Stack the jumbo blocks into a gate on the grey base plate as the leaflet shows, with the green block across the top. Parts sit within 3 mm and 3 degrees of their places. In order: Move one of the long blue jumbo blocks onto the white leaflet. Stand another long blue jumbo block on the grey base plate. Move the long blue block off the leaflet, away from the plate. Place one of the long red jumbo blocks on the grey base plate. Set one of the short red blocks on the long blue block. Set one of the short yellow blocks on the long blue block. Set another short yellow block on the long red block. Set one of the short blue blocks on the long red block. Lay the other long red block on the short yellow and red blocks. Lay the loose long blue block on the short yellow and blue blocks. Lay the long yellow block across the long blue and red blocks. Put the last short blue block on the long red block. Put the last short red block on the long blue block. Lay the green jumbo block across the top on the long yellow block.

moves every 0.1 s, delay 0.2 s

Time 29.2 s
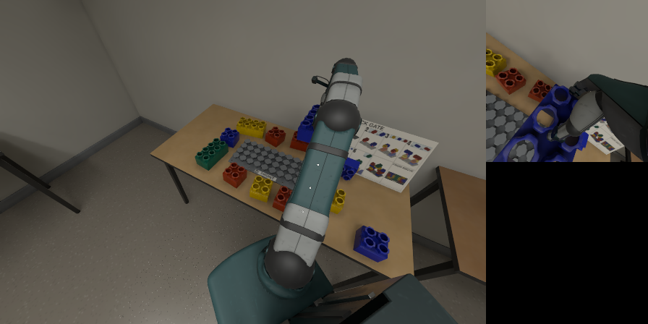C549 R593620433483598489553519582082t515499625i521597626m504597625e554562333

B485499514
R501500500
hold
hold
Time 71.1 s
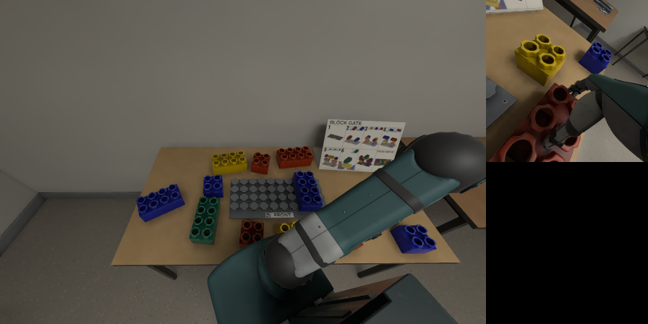C549 R615696315477596516597522505096t516488623i521606624m504607625e580554294

Ri500492501m500495500
Rt500499500i499500500m500495500
Rt500499500m500495500
Rm500495500
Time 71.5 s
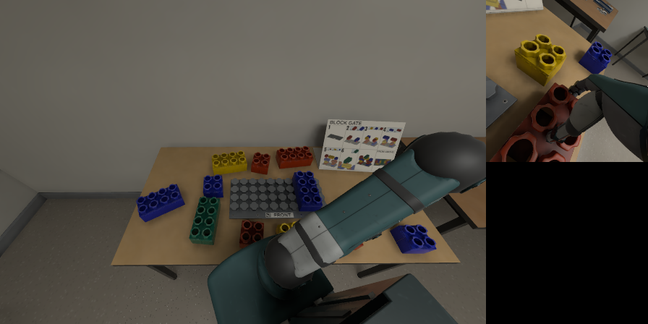C549 R615696315477596516597522505088t515496624i521598625m504601625e580554294

Rt500502500i500499500m500499500
Rt500509501i501494501m500498500
Rt500516502i500490501m500496500
Rt500518502i500488502m500494500
R500496500m500493500
R500486501t499517501i500487501m500492500
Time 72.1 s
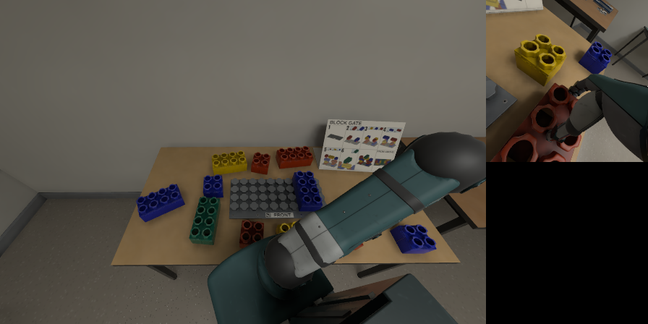C549 R615696315477596516597522505083t516498625i521597626m504598625e580554294

R500474501t500516501
R499461501
R498454502
R495451506500498500500
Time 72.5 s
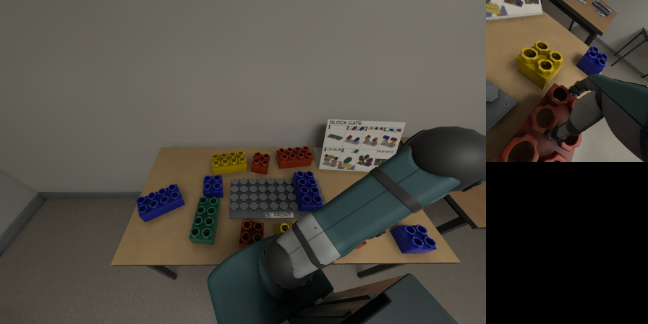C549 R615690315478596516597522505082t515499625i521596626m504597625e576550292

R487456513499494500500
R475469525499488500500
R466483534499484500500
R460492537498482501500
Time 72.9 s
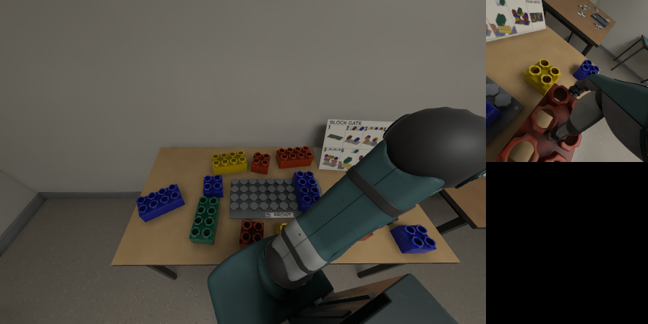C549 R612670319478596515597521511082t515499625i521596625m504597625e558538286

R457495537499482501500
R456497536499482500500
R456499535499481500500
R457500535499481500500t502516501i499488501
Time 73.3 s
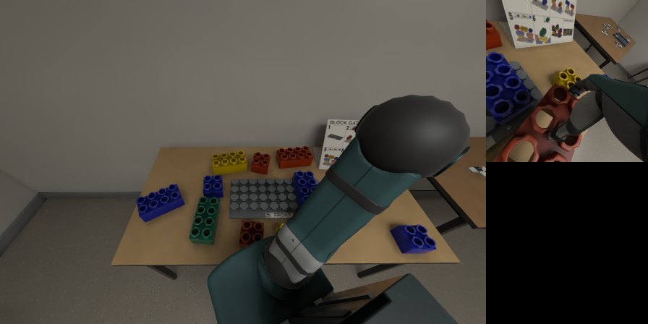C549 R596666332475597507592521534082t515499625i521596625m504597625e547535287

R457500535499481500500
R456499534500482500500
R454500532500482500500
R452501529499481500500
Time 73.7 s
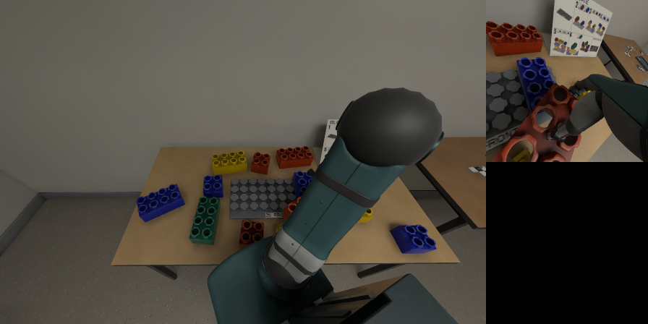C549 R580666345476597498579521558082t516499625i521596625m504597625e542534290

R451501527499481500500
R450501524500482500500
R449502522500482500500
R449503522499481500500
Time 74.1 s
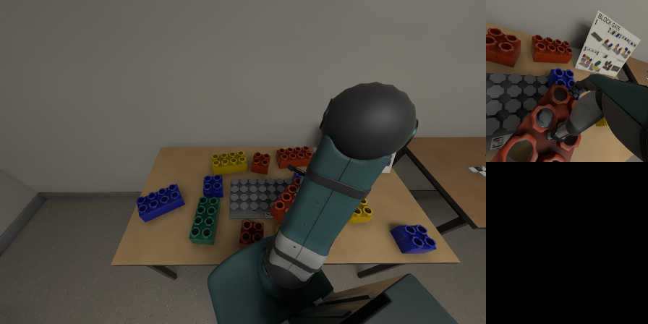C549 R564666354478597492564521574082t516499625i521596625m504597625e538534294

R449503525499481500500
R449503529500482500500
R449506531500482499500
R451511532500483499500
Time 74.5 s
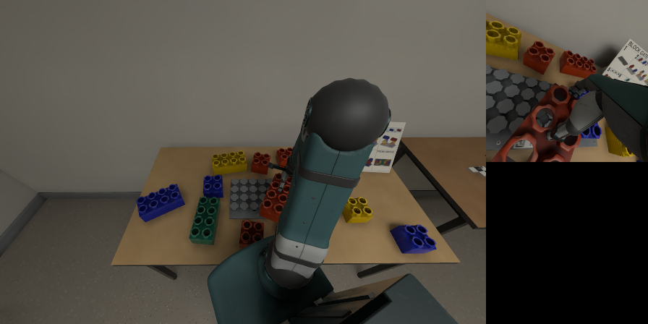C549 R543667364483597485539521590082t516499625i521596625m504597625e533535298

R452516532500484499500
R453519531500486500500
R454521528500487500500t499516501m501493500
R457520524501488499500
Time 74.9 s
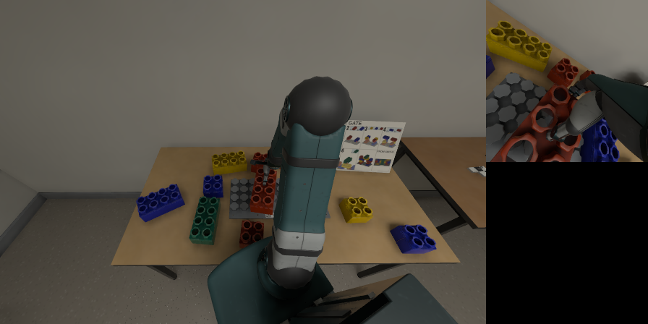C549 R525672376489598481517521596082t516499625i521596625m504597625e528539310

R463518520501490499500
R471514514500492500500
R480509509500495500500
R489504505
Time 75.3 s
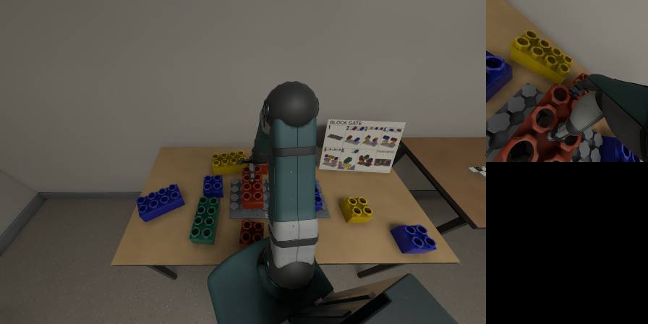C549 R510680386493598480502520598082t515499625i521596625m504597625e522547322

hold
R498500500
hold
hold
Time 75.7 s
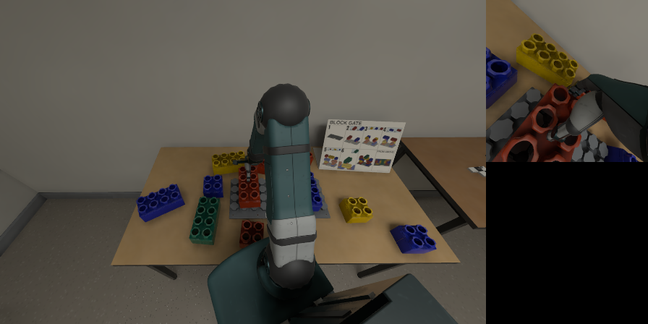C549 R506682388494598480499520598082t515499625i521596625m504597625e519549325

hold
R499509501499501500500
R499518501498501501500
R499518501498501500500
R500511501t501516501
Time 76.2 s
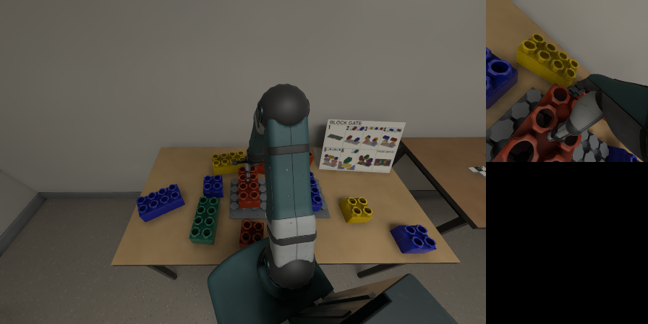C549 R505683388494598480499520598082t515499625i521596625m504597625e519550326

R500508500
R500508500
R501509500
R503508500500499499500
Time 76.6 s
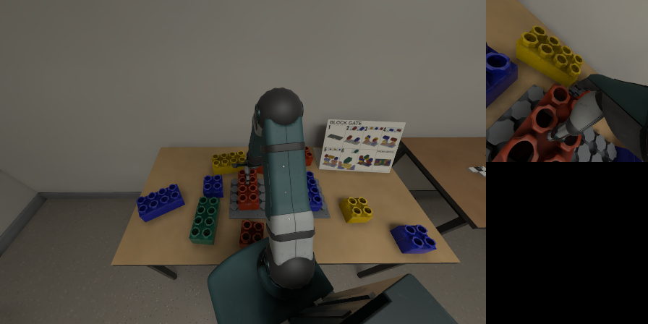C549 R505689388493597478500522598082t515499625i521596625m504597625e518554331

R503507500499498499500
R503507500
R502505500
R501503500500499500500
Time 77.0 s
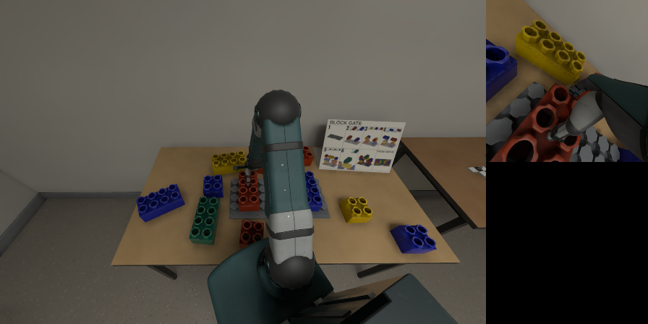C549 R506693388494597478499522598082t516499625i521596625m504597625e518556333

Rt503516501
hold
R500501499499500500500
hold
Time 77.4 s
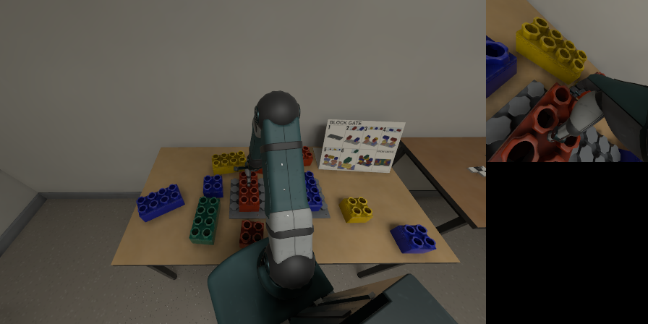C549 R506694388495597478498522598082t514499625i521596625m504596625e518557334

R500502499t503512501i499491501m500495500
Rt501504500i500497500m500498500
Rt500499500i500501500m500501500
Rt500497500i500503500m500503500
Rt501496500i500505500m500505500
R501500500500500500500t501491499i501507499m500509500
Rm500507500
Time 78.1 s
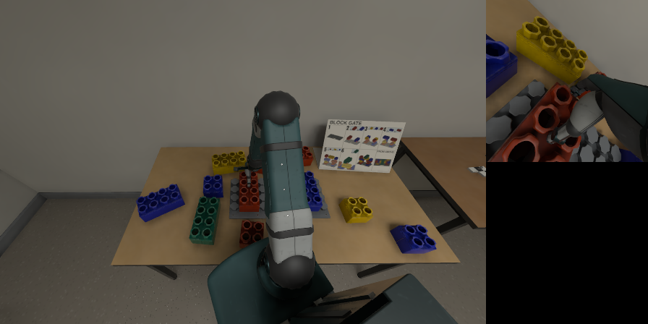C549 R506694388495597477498522597088t514495624i520599625m504599625e518557334

hold
R500500500t500499500
Ri500501500
hold
hold
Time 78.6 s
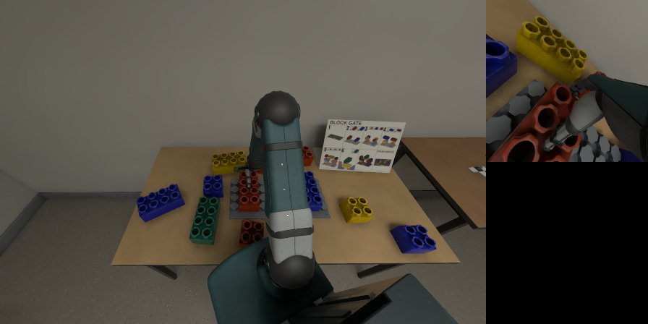C549 R507694388495597478498522597096t515487623i521605624m504607625e518557334

R500499500
R500490500
R500480500
R501469502
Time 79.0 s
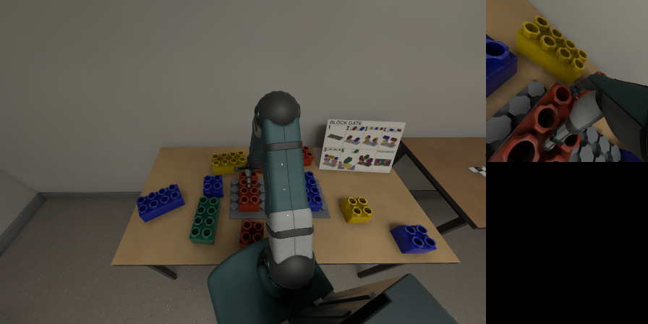C549 R507694388495597478498522597096t515488623i521606624m504607625e518557334

R503465506500501500500
R510469518500504501500
R517478530500507501500
R522488538500508501500
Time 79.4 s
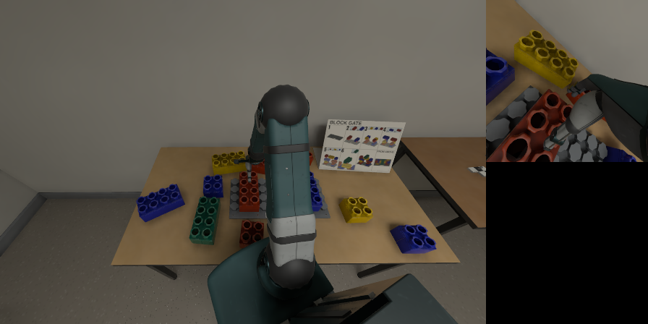C549 R507681390495597478499522598096t515488623i521606624m504607625e520550327

R524495541500509501500
R525498542500509501500
R525498542500508501500
R523499539501507501500
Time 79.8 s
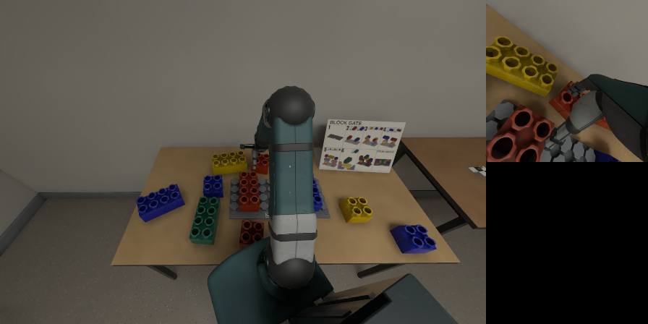C549 R516676406490597479510522597096t515488623i521606624m504607625e524552329

R520499534501506501500
R517499527501505501500
R512499520
R507500510501501500500
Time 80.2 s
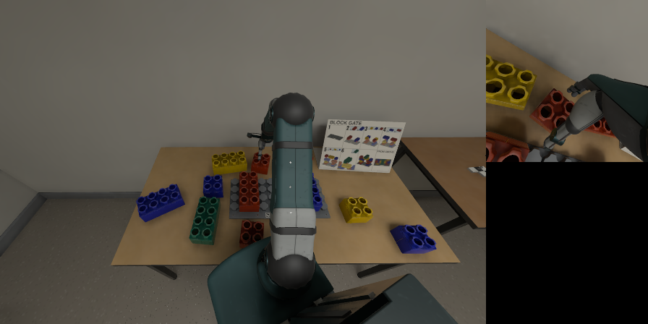C549 R524676420487597479519523596096t515488623i521606624m504607625e528560336

R503500503
hold
hold
R500511500
R500523500
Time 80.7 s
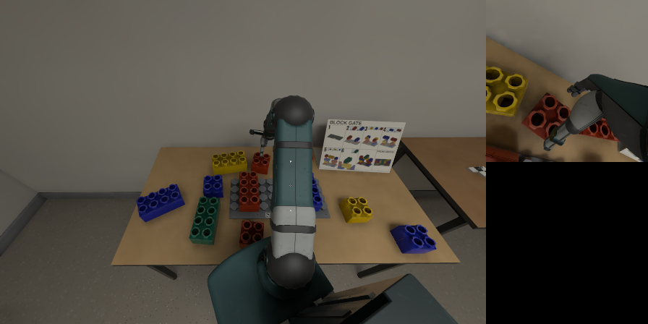C549 R527676425486597480521522595096t515488623i521606624m504607625e529563339

R500535500
R500539500
R500536500
R500527500
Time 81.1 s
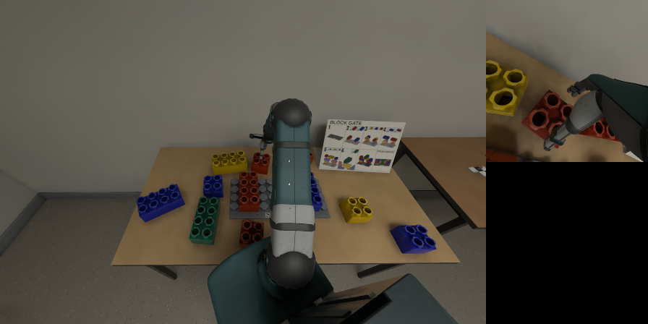C549 R527684425486597480521522595096t515488623i521606624m504607625e529567342

R501515500
hold
hold
hold
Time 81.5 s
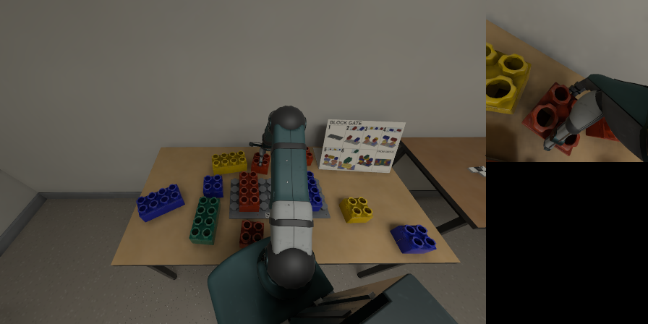C549 R527696425486597480521522595096t515488623i521606624m504607625e529574347

Rt500505501i500495501m500495500
hold
Rt500507501i500493501m500495500
Rt500507500i500494500m500495500
Rt500506500i500495500m500495500
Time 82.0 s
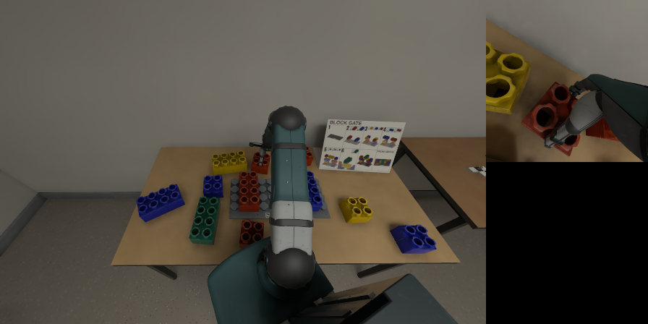C549 R527696425486597481521522595095t515492624i521602625m504603625e529574347

Rt500499500i500501500m500495500
Rt500498500m500495500
Rt500508501i500495501m500499500
Rt500517501i500490501m500499500
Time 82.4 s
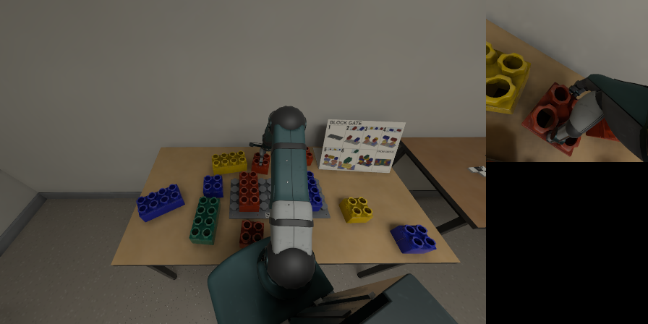C549 R527696425486597481521522595086t515496624i521598625m504598625e529574347

Rt501523501i500487501m500496500
R500494500i500487501m500494500
R501484501t501518501i499486501m500493500
R503472504500499499500
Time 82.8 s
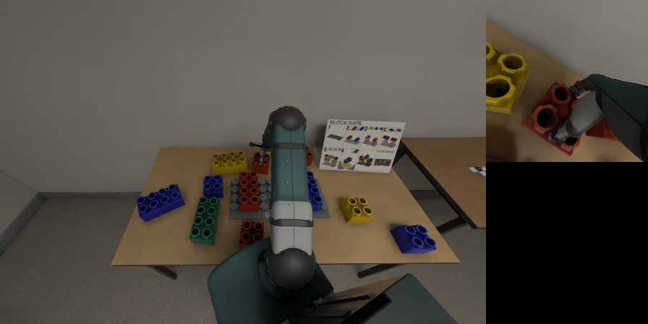C549 R527696425486597481521522595082t515500624i521597625m504598625e529574347

R507463508
R510457513499498498500
R514454517499496497500
R519459523499494496500
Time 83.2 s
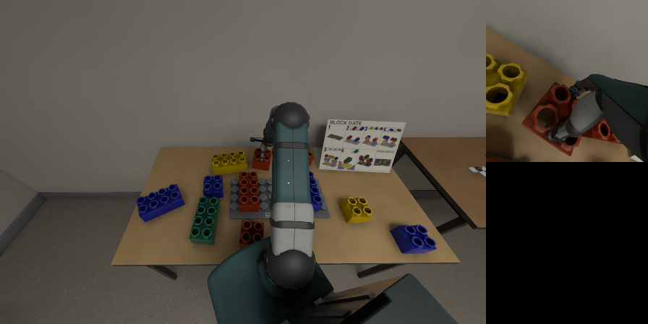C549 R529686427487597481521522595082t515500624i521596625m504597625e530569344

R525468530499493495500
R528479534499493495500
R527487534499492495500
R524492528499493496500
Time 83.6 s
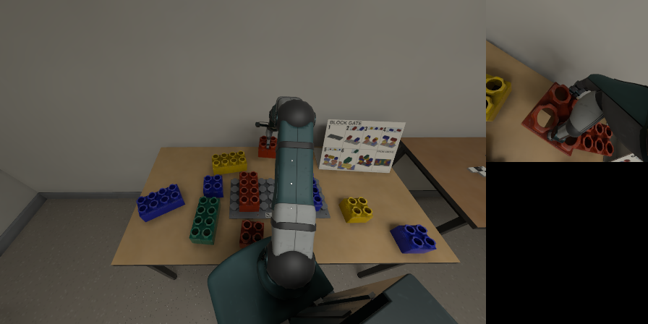C549 R537669436494597478514522596082t515500624i521596625m504597625e533568343

R519495522500495497500
R513496514500497498500
R506498506500498499500
hold
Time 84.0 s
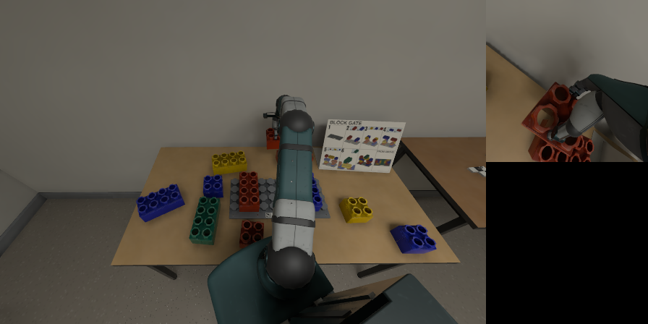C549 R547665448502597477506523597082t515500624i521596625m504597625e536579349

R500499500501500500500
hold
hold
B498500500
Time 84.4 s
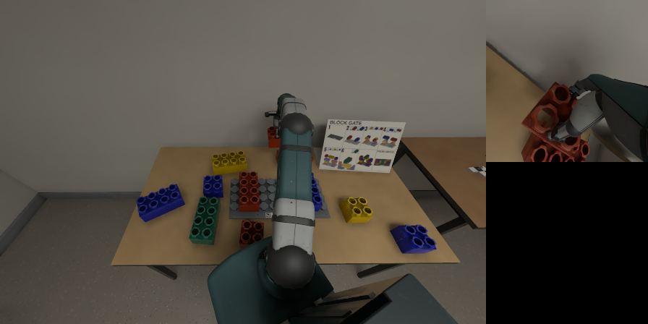C549 R548665450503597477505523597082t515500624i521596625m504597625e537581350

B491500500
R500500499t500518500 B480500501
B469500502
B460500503
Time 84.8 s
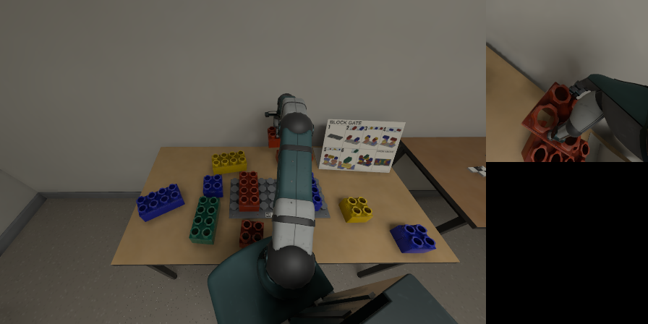C549 R549665449503597477505523597082t515500624i521596625m504597625e537581349

B452500503
B444500504
B438500504
B433500505
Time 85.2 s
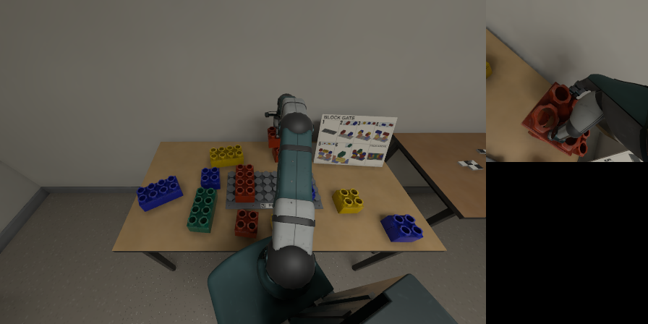C549 R549665449503597477505523597081t515500624i521596625m504597625e537581349

B430500505
B429499505
B430499505
B432500504
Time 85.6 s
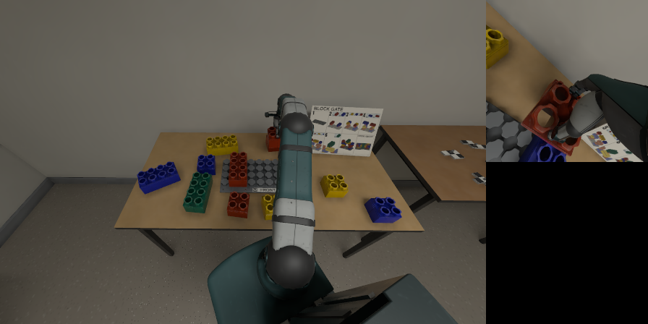C549 R548665449503597477505523597081t515500624i521596625m504597625e537581349

B435500502
B440500503
B447500504
B456500503
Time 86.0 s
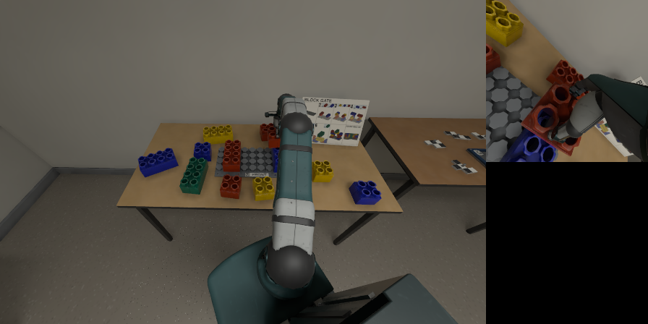C549 R548665450503597477505523597081t515500624i521596625m504597625e537581350

B465500503
B475500502
B485500501
hold
